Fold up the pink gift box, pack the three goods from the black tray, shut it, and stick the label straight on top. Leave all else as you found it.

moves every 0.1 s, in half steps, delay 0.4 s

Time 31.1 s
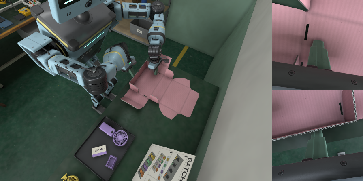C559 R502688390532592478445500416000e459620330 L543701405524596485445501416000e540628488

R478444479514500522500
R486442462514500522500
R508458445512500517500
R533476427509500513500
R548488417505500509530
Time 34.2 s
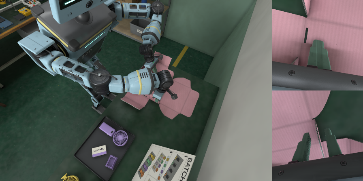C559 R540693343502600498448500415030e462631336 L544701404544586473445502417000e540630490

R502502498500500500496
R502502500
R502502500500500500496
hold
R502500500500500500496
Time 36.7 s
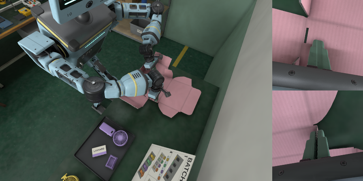C559 R535692345524596483447498415003e453628322 L544700404543586472444501417000e540630490

R461514538485494472500
R464524534485494472500
R468530533487496474500
R473532527487496476500
R484526520492496485500
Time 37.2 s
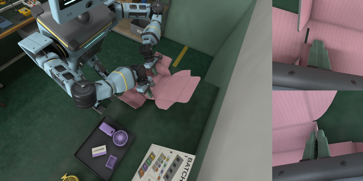C559 R528689349548581468446499416004e447623315 L544701404543586472444501417000e540630490

R492524515
hold
R503514508
hold
R495520509507498509500
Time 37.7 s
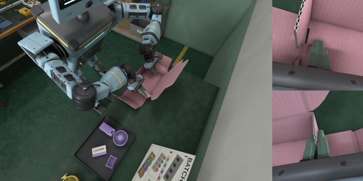C559 R521692354565564459446500416003e448628316 L544701404544585472444501417000e540630490

R484528514512500517500
R476536517517502526500
R472536517517504528500
R479530512510502515500
R490518503498502500500
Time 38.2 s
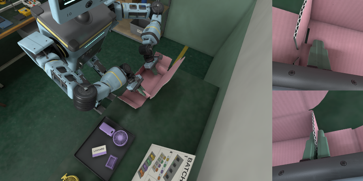C559 R520693354563566460446500416003e448629316 L544701404544585472444501417000e540630490

R496512502496502496506
R500510504
hold
hold
R500510502
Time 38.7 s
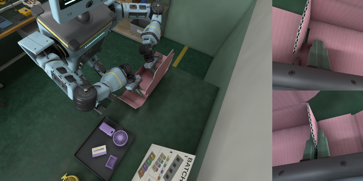C559 R517698357555575463445500417003e448630315 L544701404543586472445501417000e540630490

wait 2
L493484507501498506500
L483442510507500513500
L479410508507500513500e499446512
L480410514509500513500e496442514
L495424528509502513500
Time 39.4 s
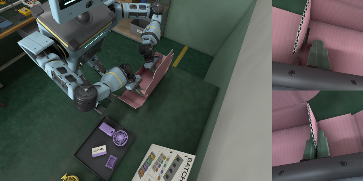C559 R517698357555575463444500417003e448630316 L544701404543586472445501417000e540630491

L509442543509502513500
L527462563507500511500
L542478575505500507540
L549492584503500506540
L553500585499500508540
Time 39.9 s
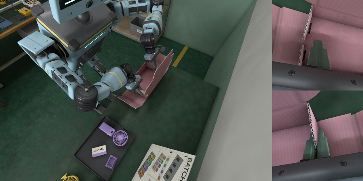C559 R517698357555575463444500417003e448630316 L540680410531593479444500417000e538618497

L555506585495500509538
L557514581491500511500
L558520577488500513500
L556526573486500513500
L548538558484500512500
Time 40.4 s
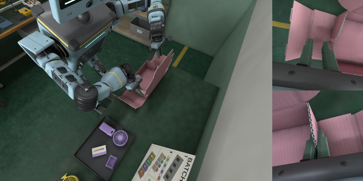C559 R517698357555575463444500417003e448630316 L551676431523595481444497417034e530621520

L536552538483500512500
L519572512483500512500
L505582494485498510500e504510496
L499558492491498507500
hold
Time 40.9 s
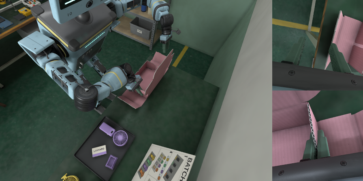C559 R517698357555575463444500417003e448630316 L565684449512594468445480419050e520626534

hold
L500500500
L497500494
L481502472
L464500450496502502500
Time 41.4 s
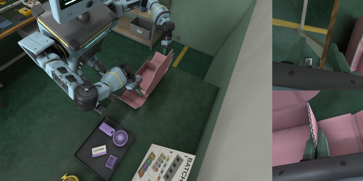C559 R517698357555575463444500417003e448630316 L566697449506591460447469421050e521628533

L462494445485502510500
L465486452476500517514
L469474454471500521500
L464464448469500521500
L459466439470498519500
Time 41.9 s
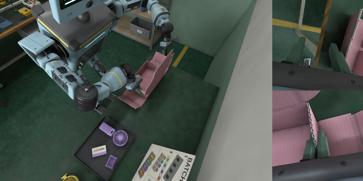C559 R517698357555575463444500417003e448630316 L561696442505590458447467422050e523628531

L453470432472498515500
L454476430479496508500e512498485
L455482434488494499500e517490478
L459488439499492488500e522486468
L464494444508492483500e527488459
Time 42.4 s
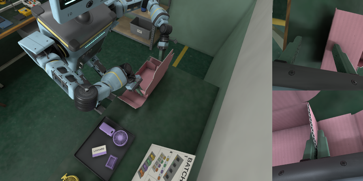C559 R517698357555575463444500417003e448630316 L551689428491576435456439435064e523630530

L477502453515494478500
L492514469521494474500
L503522478525494473500
L508526485525496473500
L512528487525496473500
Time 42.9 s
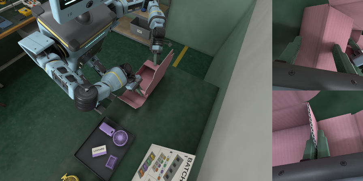C559 R517698357555575463444500417003e448630316 L541685411501574432455440434064e529627521

L517530488525496475500e523494438
L523528493525498475500e519494440
L530526499525498475500e514498445
L533528508525498475500e512498451
L538532516527498477460
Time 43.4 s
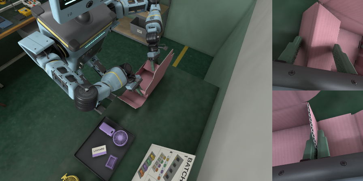C559 R517698357555575463444500417003e448630316 L542690406523584451447469421064e536625506

L534524520520496484460
R498510496496502498500 L524516519511494495490
L520516518508492497490
L520516518508492497490
hold
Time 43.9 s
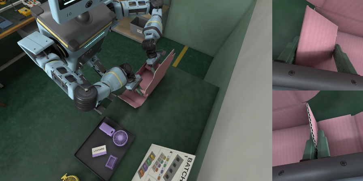C559 R517698358556575464445501417003e448630316 L547695405541585467441496419064e539624495

hold
hold
hold
L507502507504496504514
L496492500499500510518
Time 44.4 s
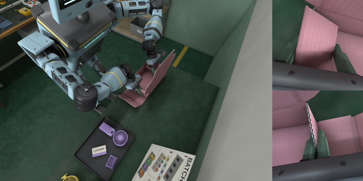C559 R517698358556574464445501416003e448630316 L547695405541585467441498419064e539624495

L486478496488502519500
L478472495481500526509
L480470498476500530500
L480468500476502530507
L481466504474504529500
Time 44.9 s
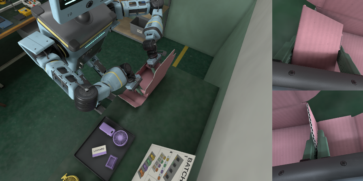C559 R517698358556574464445501416003e448630316 L547694405537586465441493420082e538624498

L483468504474504531503e480500548
L489470507476504531500e481502546
L493470507476504530500e481504542
L497472510474504529500
L499476510475504525500
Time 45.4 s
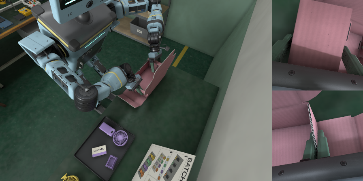C559 R517698358556574464445501417003e448630316 L542686406513583446445461426100e534624512

L501488506484504516500
hold
hold
hold
L500502498500500502492
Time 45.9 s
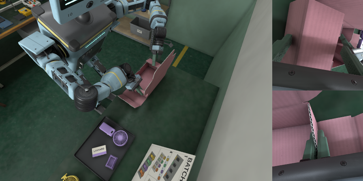C559 R517698358556574464445501417003e448630316 L540679408491570429456433440100e529627521

L502504498498500502488
L504508502
L504512504498498498487
L505516507501498494500
L504518502505498491487
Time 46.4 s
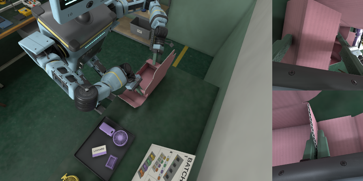C559 R517698358556574463444501417003e448630316 L541678408489569428457432441089e529627521

L508522503512496485500
L506522499516494482487
L509526495521494476500
L509526489521496474492e521484460
L514528487523496472500e521490454
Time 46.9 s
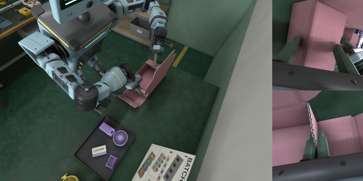C559 R517698358556574463444500417003e448630316 L542682410495571429454436439064e529627522

L512528485525498473500e524492448
L512528485525498473500
L514530487525498475500
L519524488521498476500
L523528495521498476500
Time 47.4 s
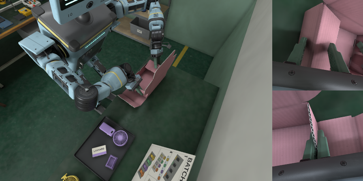C559 R517698357556574462444500417003e448630316 L545688409515582445445461426045e534624512

L526528501521498478500
L528526505518498480464
L518514504512500487500
L510504503
L509500505
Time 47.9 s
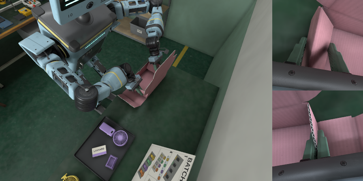C559 R517698357556574462444500417003e448630316 L549695406535586463440491421044e538625499

hold
hold
hold
hold
L500500498500498500492
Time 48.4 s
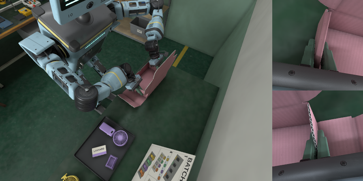C559 R517698357556574463444500417003e448630316 L552697407541586469440500420012e539625497

hold
hold
L500500496500498500497
hold
hold
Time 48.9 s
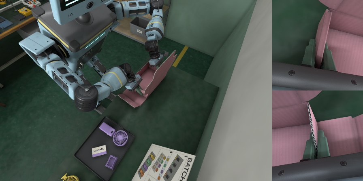C559 R517698357556574463444500417003e448630316 L552697408541586469439500420009e539625497

hold
hold
hold
hold
R502512500498504500507 L498512498498500500500
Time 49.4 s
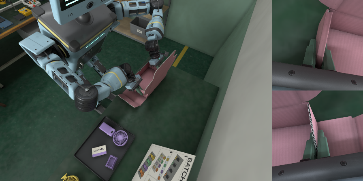C559 R517698357556574463444500417003e448630316 L552697408541586469439501421009e539625497

R506510505498508500500 L496524502498502500500
R507512507498512500500 L496532502
R509510507498510498500 L496540502e501512490
R507508507 L496546502502500504507
R506506505500500498500 L496550502
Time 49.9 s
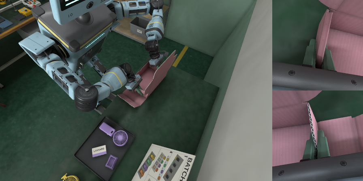C559 R517698358555574461443500418003e449631317 L552697408541585468438500421009e539626497

R506502505 L496554502
R506498505 L498552500498500500507
hold
L500550500
hold
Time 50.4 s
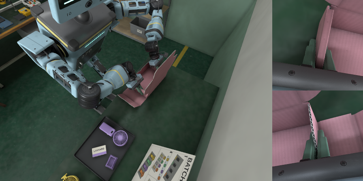C559 R517698358552574458437499422003e451631319 L552700408540586469438501422010e539626496

hold
R504492504500498498540 L500540498494500495514
R497482508500498498540 L500532498494500495510
R479456512500498500539 L502522500
R460436514504498504500 L502514500
